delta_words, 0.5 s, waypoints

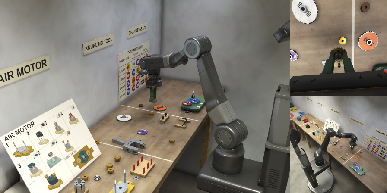R 56 715 1760, 0 100 0, 42 0 91, 21. Base. Camera 836, 0 37 93, 100 -1 0

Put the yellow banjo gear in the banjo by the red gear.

R right 171 up 1 away 109 tipaway 0 close 21 B500500500
